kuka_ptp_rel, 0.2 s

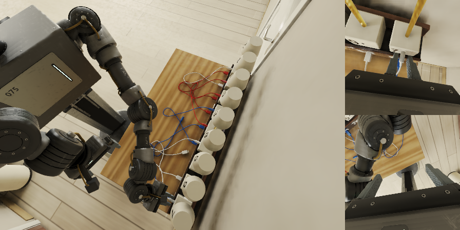R joints 124 6 -101 102 -75 32 -172, 456 -32 1210, 0 0 -100, 0 -100 0, 110. L joints 58 -8 -59 52 -29 -75 -82, 715 -14 940, 62 17 -77, 27 -96 0, 22. Torso joints 825. Camera 668 110 1728, -26 23 -94, 74 67 -4

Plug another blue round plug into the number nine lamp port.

R: PTP_REL {A1 0.06, A2 -0.02, A3 0.10, A4 0.13, A5 -0.01, A6 0.01, A7 0.17}
L: PTP_REL {A1 -2.50, A2 1.22, A3 3.65, A4 8.74, A5 -4.54, A6 -5.71, A7 0.32}
